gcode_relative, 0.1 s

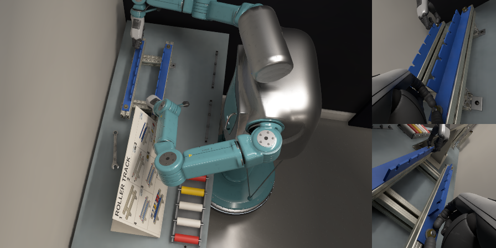R 526 -377 859, 0 0 -100, 20 98 0, 8, tips 18 30 107, 18 64 108, 6 43 74. L 428 -35 859, 0 0 -100, -67 74 0, 2, tips 18 -34 106, 18 -58 108, 6 -45 63. Base. Camera 338 710 2365, -2 -42 -91, -100 -4 4

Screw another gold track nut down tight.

T1 G91 G1 X0.0 Y0.1 Z-1.5
T2 G91 G1 X0.0 Y0.0 Z0.0 A0.0 B0.0 C0.0 S0.0
